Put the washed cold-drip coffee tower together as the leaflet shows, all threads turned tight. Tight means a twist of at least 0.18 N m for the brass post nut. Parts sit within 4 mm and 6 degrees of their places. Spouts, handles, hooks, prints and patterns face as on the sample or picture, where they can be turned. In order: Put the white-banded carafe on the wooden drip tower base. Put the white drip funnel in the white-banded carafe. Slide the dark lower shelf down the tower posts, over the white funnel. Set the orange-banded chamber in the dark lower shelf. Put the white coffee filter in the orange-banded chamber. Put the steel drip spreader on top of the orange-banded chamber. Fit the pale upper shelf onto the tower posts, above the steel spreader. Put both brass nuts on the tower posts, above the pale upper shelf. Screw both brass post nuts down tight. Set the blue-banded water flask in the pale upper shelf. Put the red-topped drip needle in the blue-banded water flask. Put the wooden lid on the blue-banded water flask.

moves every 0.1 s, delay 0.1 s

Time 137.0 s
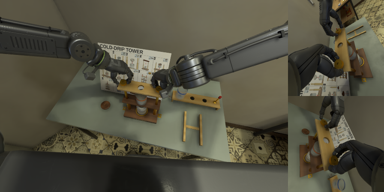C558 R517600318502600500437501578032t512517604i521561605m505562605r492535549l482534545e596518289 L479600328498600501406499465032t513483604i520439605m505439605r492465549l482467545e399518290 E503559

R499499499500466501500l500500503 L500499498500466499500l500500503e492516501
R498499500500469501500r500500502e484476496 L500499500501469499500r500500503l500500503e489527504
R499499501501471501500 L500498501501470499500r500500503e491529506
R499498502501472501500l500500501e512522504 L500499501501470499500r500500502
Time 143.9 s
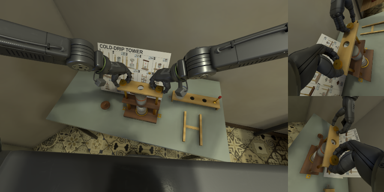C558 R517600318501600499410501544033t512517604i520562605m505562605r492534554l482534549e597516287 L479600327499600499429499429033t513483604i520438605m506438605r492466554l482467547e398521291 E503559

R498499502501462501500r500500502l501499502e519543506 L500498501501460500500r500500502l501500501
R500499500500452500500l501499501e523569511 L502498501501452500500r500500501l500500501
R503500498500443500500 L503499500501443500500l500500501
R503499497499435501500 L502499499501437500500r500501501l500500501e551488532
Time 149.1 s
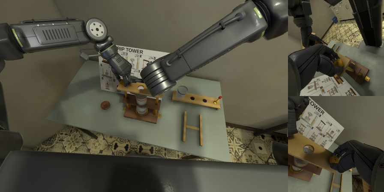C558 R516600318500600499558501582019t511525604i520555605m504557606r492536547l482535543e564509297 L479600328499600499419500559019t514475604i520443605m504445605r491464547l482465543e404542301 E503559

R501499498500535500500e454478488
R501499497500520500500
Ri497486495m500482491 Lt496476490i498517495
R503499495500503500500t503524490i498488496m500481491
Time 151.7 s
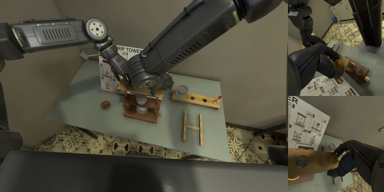C558 R517600318500600499576500565039t510511605i520563605m505562605r492535555l482533550e552504295 L479600328499600499419500559034t513483604i521437605m505437605r491465551l482466546e404543301 E503559

R501500500 L502499500l501501503
hold
Rt501501500 Lr500500502
Lr500500501l500500501
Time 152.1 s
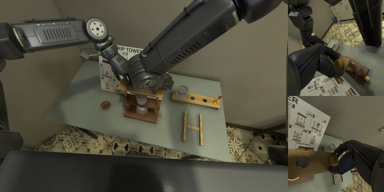C558 R517600318500600499576500565034t512516604i520563605m505562605r492534556l482533550e552504295 L479600328499600499419500559033t512484605i520438605m505438605r492466555l482468549e404543302 E503559

hold
Ll500500501
L501499498501498500500
L501499499501486500500
L500499499501470501500
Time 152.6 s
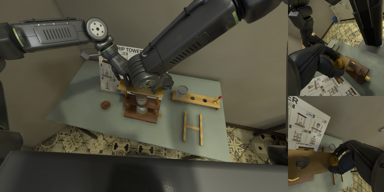C558 R517600318500600499576500565034t512516604i520563605m505562605r492534556l482533550e552504295 L479600328499600500417499555033t512484605i520438605m505438605r492466555l482468550e403542301 E503559

L500499499500458500500e477491480
L500499498500453500500
L501499498501452500500
L502499498501454500500e488480484
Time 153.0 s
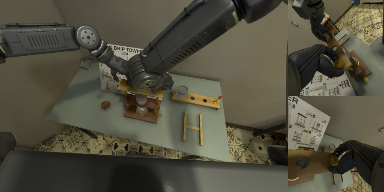C558 R517600318500600499576500565034t512516604i520563605m505562605r492534556l482533550e552504295 L479600329498600500400498498033t512484605i520438605m505438605r492466555l482468550e396539294 E503559

L502498498501467499500
L502498498500482498500
hold
hold
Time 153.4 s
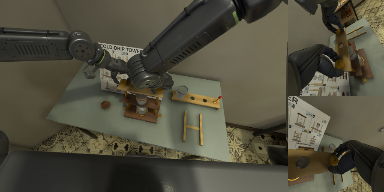C558 R517600318500600499576500565034t512516604i520563605m505562605r492534556l482533550e552504295 L479600328500600500403500476033t512484605i520438605m505438605r492466555l482468550e394535291 E503559

hold
hold
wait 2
R501499497 L501500498500500501500
L501500497
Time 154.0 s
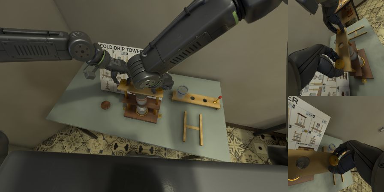C558 R517600318500600499576500565034t512516604i520563605m505562605r492534556l482533550e552504295 L479600328499600500403499476033t512484605i520438605m505438605r492466555l482468550e394535291 E503559

hold
R502499498500501500500 L501499498
hold
hold
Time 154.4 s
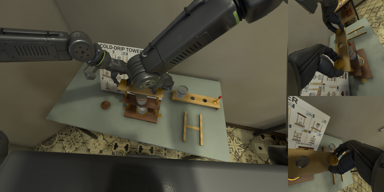C558 R517600318500600499576500565034t512516604i520563605m505562605r492534556l482533550e552504295 L479600328499600500403499476033t512484605i520438605m505438605r492466555l482468550e394534291 E503559

R501500499
Lt500494500i500506500m500505500
L502499497500500499500t500489500i500511500m500511500
L502498496t500495499i500502500m500502500
Lt501487496i499506498m500505498r500500498l500499499
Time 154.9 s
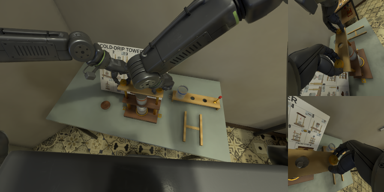C558 R517600318500600499576500565034t512516604i520563605m505562605r492534556l482533550e552504295 L479599328500600500403500476023t512479605i521443606m505444606r492466555l482468550e394534291 E503559

L502499498501501500500t503476491i498510496m500508496l501500498
L502499498t505470487i498515495m500513494r500500497
Lt505471488l501500498
Lt505471488i498515495m499513495r500500498l501500498
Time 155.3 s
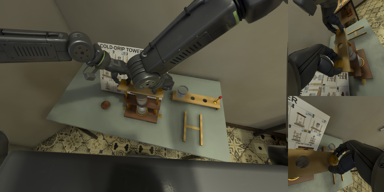C558 R517600318500600499576500565034t512516604i520563605m505562605r492534556l482533550e553504295 L479600327500600500403500477020t512476604i520444605m505444605r492466553l483467548e394535291 E503559

L502498498500509500500r500500498
L502498498500526500500r500500498l500500498
R501499499 L502499499500542500500r500500498l500500498
L502499499499552500500e519517522
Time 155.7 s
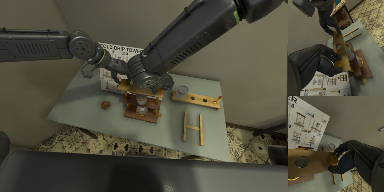C558 R517600318500600499576500565034t512516604i520563605m505562605r492534556l482533550e552504295 L479600328499600501400499508019t516476604i520444605m503446605r492466550l482467545e395538293 E503559

L502498498499556499500r500500498l500499498
L502498496499557499500t497472488i498516495m502510495
L502498495500548499500e530508524
L501498494500531500500t490473488r500499499l500499499
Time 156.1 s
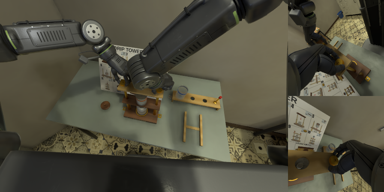C558 R517600317500600499576500565034t512516604i520563605m505562605r492534556l482533550e552504294 L479600327500600500420500560017t523474604i520443605m503448604r492466549l482466544e403543300 E503558

hold
Lt486473488i497518494m502507496
Lt485473487r500499499
Lt484472487i498517494
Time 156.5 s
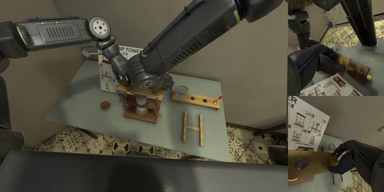C558 R517600317500600499576500565034t512516604i520563605m505562605r492534556l482533550e552503293 L479600327500600501427500569016t524475604i519443605m503449604r492465548l482465543e405542302 E503559

L500499497500500500500t483472487l500499500
hold
hold
hold
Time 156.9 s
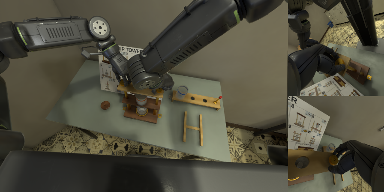C558 R517600317500600499576500565034t512516604i520563605m505562605r492534556l482533550e552504294 L480600328501600501427500568017t522475604i520443605m503448604r492465547l482465543e406543302 E503559

L501499499500500500500
hold
hold
L501499498
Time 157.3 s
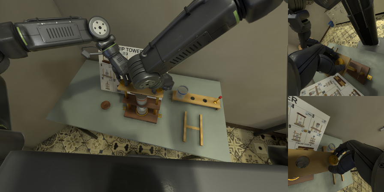C558 R517600318500600499576500565034t512516604i520563605m505562605r492534556l482533550e552504295 L480600329502600501426500567017t522475604i521442605m504448604r492465547l482465543e406543302 E503559

Lt484473487r499499499
L501499499500500500500
hold
Lt489473488
Lt512481492i497518495m499510496
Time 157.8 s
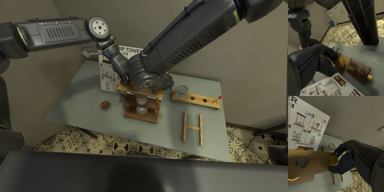C558 R517600318500600499576500565034t512516604i520563605m505562605r492534556l482533550e552504295 L480600328502600501426501567000t503458597i521444605m505451603r491464547l482464543e405543302 E503558

Lt511492498i497516495
Lm499510496
Lt509491497i497516494m500512495
L497500500500501501500t509493498i497515495m500511495r500500501
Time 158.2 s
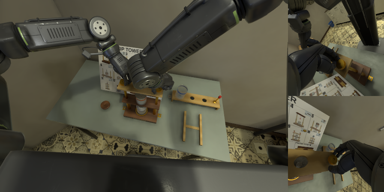C558 R517600318500600499576500565034t512516604i520563605m505562605r492534556l482533550e552504295 L480599329502600501426501567000t506454596i521447605m505450604r491464547l482464543e405543303 E503559

L496500497500503502500t507506503i498507498m500502499r500500502l501501502
L496499496499504502500t506524506i500495500m500490501r500502507l501503503
Lt506532507i500489500m500485502r500501505l501502506
L495500497t508535507i500487500m500485502r500501503
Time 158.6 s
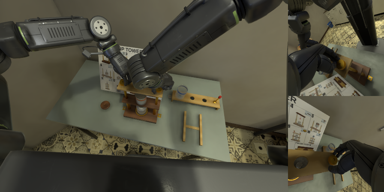C558 R516600318500600499576501565034t512516604i520563605m505562605r492534556l482533550e551504295 L480599328500600500428500570005t504460598i520443605m506443605r491466552l482467546e406543303 E503559

Lt511537506i500492500r500500502l500500503
Lt514537505
Lt517539504m500500499r500500502l500500501
Lt519540503i500501500m500501499
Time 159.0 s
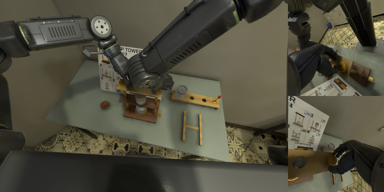C558 R516600318500600499576501565034t512516604i520563605m505562605r492534556l482533550e550504295 L480598327500600500429500571022t503469599i520435605m506434606r491466554l482467549e405543304 E503559

L492503501t521543501i500498500m500499499
L493503501t522547500r500500501
L494503501t521548499i500498500
L496502500500499500500
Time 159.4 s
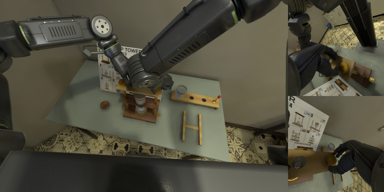C558 R516600318500600499576500565034t512516604i520563605m505562605r492534556l482533550e551504295 L480599327500600500429500570062t521508603i520434605m506434605r491466555l482467550e406543304 E503559

L503498498500500500500t497489501
Lt491476504
Lt491476504
Lt493485501
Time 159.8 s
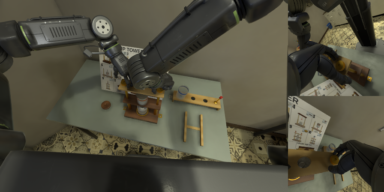C558 R517600318500600499576500565034t512516604i520563605m505563605r492534556l482533550e552504295 L481599327500600500429500570050t516496605i520433605m506434605r491466555l482467550e407543304 E503559

hold
hold
hold
Lt500499500
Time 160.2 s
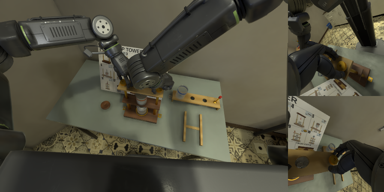C558 R517600318500600499576500565034t512516604i520563605m505563605r492534556l482533550e552504295 L481599327500600500429500570043t512489605i520433605m506434605r491466555l482467550e408543304 E503559

hold
hold
R501500499500493500500
R501500499500474500500
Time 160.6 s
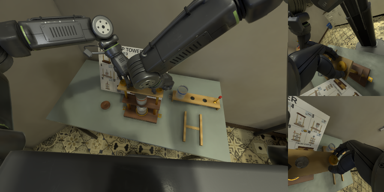C558 R517600318500600499576500565034t512516604i520563605m505563605r492534556l482533550e552504295 L481599327500600500429500570042t513488605i520433605m506434605r491466555l482467550e407543304 E503559

R501500499500456500500e531498498
R501499498500445501500e552509501
R502499498500441501500e563515500
R502499498500441501500
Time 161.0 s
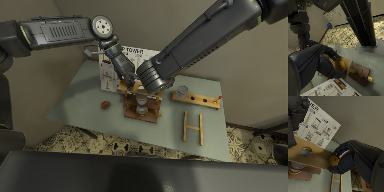C558 R517600318501600499535501594034t512516604i520563605m505563605r492534556l482533550e567505294 L481599327500600500429500570042t513488605i520433605m506434605r491466555l482467550e408543304 E503559

R501499498500440501500e572527492
R500499498500440501500e575537489
R501499499501447501500e567540488
R502499500502466501500
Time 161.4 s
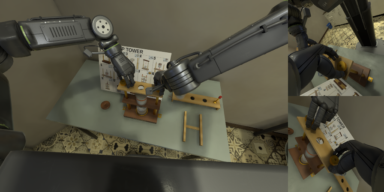C558 R517600317501600498466502594034t512516604i520563605m505563605r492534556l482533550e590515291 L481599327500600500429500570042t513488605i520433605m506434605r491466555l482467550e407543304 E503559

hold
hold
hold
hold
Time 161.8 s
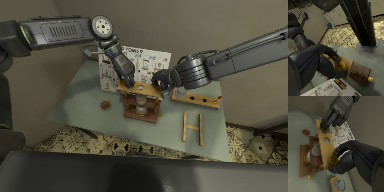C558 R517599318501600500446500584034t512516604i520563605m505563605r492534556l482533550e594518290 L481599327500600500429500570042t513488605i520433605m506434605r491466555l482467550e407543304 E503559

hold
hold
R500500499
hold
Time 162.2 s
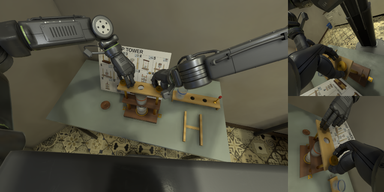C558 R517600318500600500447500585034t512516604i520563605m505563605r492534556l482533550e594518290 L481599327500600500429500570042t513488605i520433605m506434605r491466555l482467550e407543304 E503559

R499500499
hold
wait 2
R500499500t500504500i500496500m500495500
R499499501500500501500t500510500i500490500m500490500
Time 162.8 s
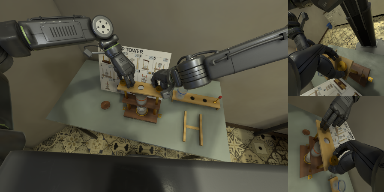C558 R517600318500600500447500585034t512516604i520563605m505562605r492534556l482533550e594518290 L481599327500600500429500570042t513488605i520433605m506434605r491466555l482467550e407543304 E503559

Rt500505500i500495500m500496500
Rt501508498i500497499m500497498r500500499l500500499
Rt502519494i499495498m500494497r500500498l500500498
R499499500500501500500t503529489i498489496m499488495r500500497l501500498
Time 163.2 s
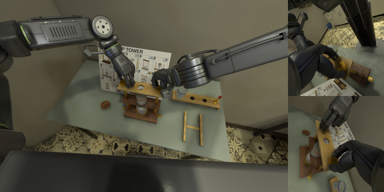C558 R516600318500600500447500585023t513521604i520556605m505556604r492534555l482533549e594518290 L481599327500600500429500570042t513488605i520433605m506434605r491466555l482467550e407543304 E503559

R499499500t503528489l501500498
R499499500500504500500t502529488i499488496m499487495r500500498l501500498
R500499500500519500500r500500498
R500499500500536500500r500500498l500500498
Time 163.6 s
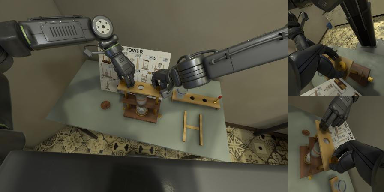C558 R516600318500600500449500586020t513523604i519554604m504555604r492533552l483533547e593519291 L481599327500600500429500570043t513488605i520433605m506434605r491466555l482467550e407543304 E503559

R499499500500549500500r500500498l500500498e463500521
R499499500500554499500m500486494r500500498e446484519
R500499500500556499500e431469512
R502499500501554499500t510528489i498492498m500484493r500501498l500501498e431467505
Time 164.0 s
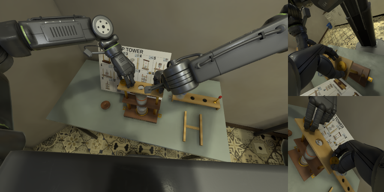C558 R516600318499600499502501600018t506524603i520551604m504557605r492533550l482533545e578515297 L481599327500600500429500570042t513488605i520433605m506434605r491466555l482467550e407543304 E503559

R502499499501539499500t513528489
R502499499501521499500t517527490m500483493
Rt519527489i497493497r500501499l500501499
Rt521527489m499482492
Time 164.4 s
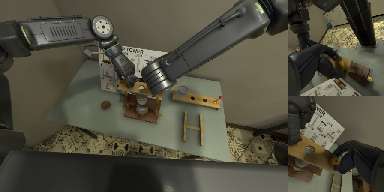C558 R516600318500600500542500591017t501525602i521550604m506558605r492534548l482534543e567510297 L482599327500600500429500570042t513488605i520433605m506434605r491466555l482467550e408543304 E503559

R503499498
Rt523528488i497492497r499501499
R501499499500500500500
Rt510528488i498490497m498479491
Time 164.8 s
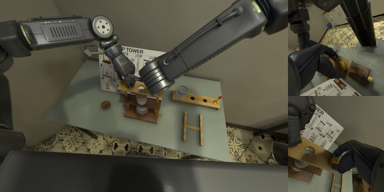C558 R516600319500600500543500590010t520531602i519549603m506557605r492535547l482535543e566510297 L482599327500600500429500570042t513488605i520433605m506434605r491466555l482467550e408543304 E503559

Rt494512495m499484494
R501499494t493507498i499490497m500486495
Rt493508497i499489496m501486495
Rt493509496i499488496m499485494
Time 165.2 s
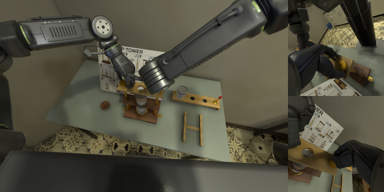C558 R516600319499600500543500590000t523545597i519549604m506553605r491536547l482535543e565509296 L481599326500600500429500570042t513488605i520433605m506434605r491466555l482467550e407542302 E503559

Rt494509495i499487495m498484493
Rt494507496i498488495m498485493
R501499493500500500500t494495502i499498499m500494497r500500501l500500501
R502499493t491477505i500510501m501506499r500499505l501499504
R502499493499500500500t490468506i501516502m501512500r500498507l501498506
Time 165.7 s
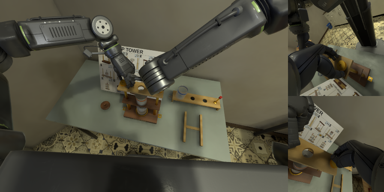C558 R516599319500600501543500590000t523544597i519551605m505554605r491535549l482534544e566509296 L481599326500600500429500570042t513488605i520433605m506434605r491466555l482467550e407542302 E503559

R502499493499500500500t488464506i501514501m500512500r500499506
Rt487462506
Rt485460505m500503500r500500502l500500502
Rt493486501
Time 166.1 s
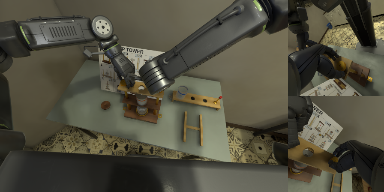C558 R516599318500600500544500590046t511507604i520565606m505566605r491534554l482533549e566509298 L481599327500600500429500570043t513488605i520433605m506434605r491466555l482467550e407543304 E503559

Rt500504501m500499500
Rt503511501i500499500
R500500500t503510500
R500500500
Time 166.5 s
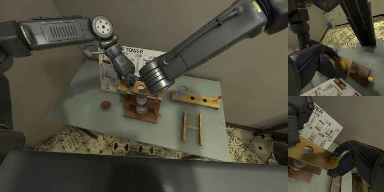C558 R516600318500600499543501590041t511511604i520565606m505565605r491534555l482533550e566510297 L481599327500600500429500570043t513488605i520433605m506434605r491466555l482467550e407543304 E503559

hold
R500499500t501501500
hold
hold
hold
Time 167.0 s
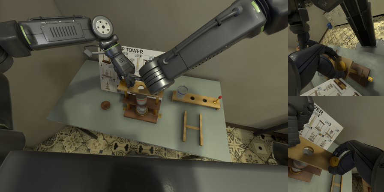C558 R516600319500600499543501590038t513514604i520564606m505565605r491534555l482533550e566510298 L481599327500600500429500570042t513488605i520433605m506434605r491466555l482467550e407543304 E503559

R501493499t500498500i500502499m500502500e496490494 L501494499t500498500i500502500m500501500
R502487499t500493500i500508499m500508500e496481488 L500487498500499500500t500496499
R506478502500498500500t500487500i500513500m500513500e505478484 L497478499500494500500t501486498i499507499m499506499r500500499l500500499
R512474508500496500500t500483500i500517500m500516500e520482482 L494473500500488500500t500498500i500501500m500501500r500501500l501500500
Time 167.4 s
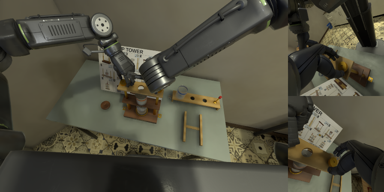C558 R517596319500600500543501590051t513508604i520571605m505571605r491534555l482533550e565505294 L481595327500600500428500569036t513484604i520436605m506435605r491466555l482467550e406541303 E503559

R525480517500492500500t500485500i500514500m500515500e536492484 L490473501500483500500t501489498i499506499m500506499r500500499l500500499
R538492526500489500500i500509500e551507488 L487477503500480500500t499505501i500498501m500499501r500500501l500500501
R546510530501485500500e558522493 L486482503500478500500
R547524531501483500500m500501500e563540497 L485486504500478500500
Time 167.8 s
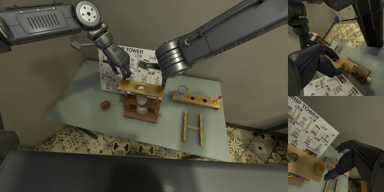C558 R527592327500600499532501595081t512493604i520586605m505586605r491534555l482533550e581505290 L477587328500600500414500551032t513482604i519437606m505437605r491466555l482467550e400537298 E503559

R546536528501481500500e564556497 L484488503500478500500
R543542526501480500500e562566493 L484489503500478500500
R542547524501480500500e556569488 L484490502500478500500
R540549523501480500500e547568484 L484491502500478500500
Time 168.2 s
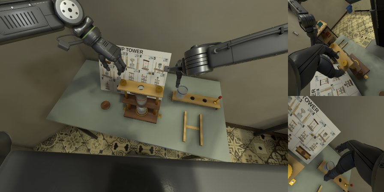C558 R543607338499600499506501600080t512493604i520586605m505586605r491534555l482533550e602525287 L470583330500600500403500523036t512484605i519436606m505436605r491466556l482467550e393536290 E503559

R538551521501481500500e536564483 L484492502500478500500
R536553520501482499500e527555484 L484493502500478500500
R531554517501484500500e517549488 L483493502500478500500
R526552514501487500500 L483493503500478500500
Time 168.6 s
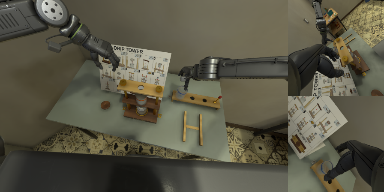C558 R554624344500600499487501599080t512493604i520586605m505586605r491534555l482533550e612545282 L465581331500600500400500500036t512484605i520436606m505436605r491466556l482467550e387535283 E503558

R517544509501491500500 L483494503500478500500
R509532505 L483493503500479500500
R503519501501498500500 L482494502500479500500
L481493502500479500500
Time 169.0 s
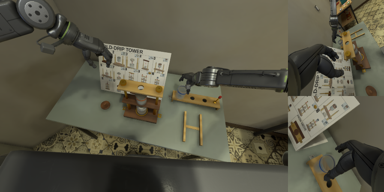C558 R559637347500600500479500598080t512493604i520586605m505586605r491534555l482533550e612552282 L458579332500600500404501471036t512484605i520436606m505436605r491466556l482467550e382536277 E503559

L481494502500478501500
L480493503500478501500
L479493503500478500500
L477493504500479500500
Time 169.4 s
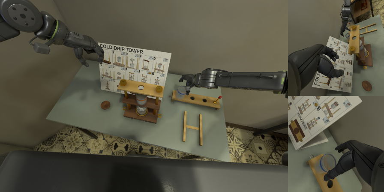C558 R559637347500600500479500598080t512493604i520586605m505586605r491534555l482533550e612553282 L451576334500600500415500447036t512484605i520436606m505436605r491466556l482467550e379537271 E503559

L477494503500481500500
L479494503500484501500
L486496501501490501500
hold
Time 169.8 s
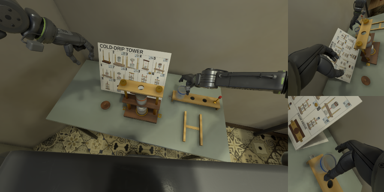C558 R559637347500600500479500598080t512493604i520586605m505586605r491534555l482533550e613553282 L445575335500600500425500433036t512484605i520436606m505436605r491466556l482467550e377538266 E503559

L498499499
L500499499500500500500
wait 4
R501499498 L500499499
hold
